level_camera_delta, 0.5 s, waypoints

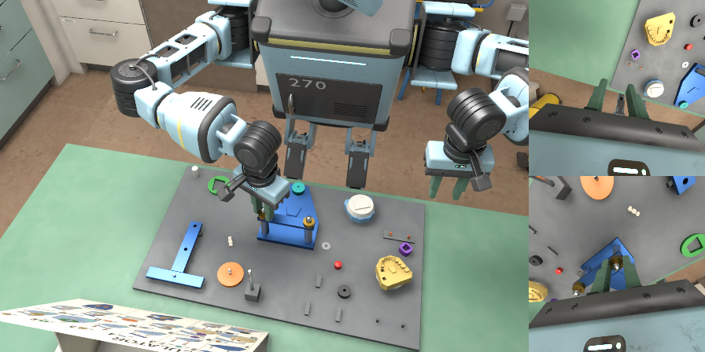R -41 838 595, 1 100 0, -77 1 63, 22. L 323 760 573, 0 100 0, -99 0 14, 34. Base. Camera 1843, -4 77 64, 100 5 0

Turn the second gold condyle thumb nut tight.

R500501499500613500478 L500500500 B500500500
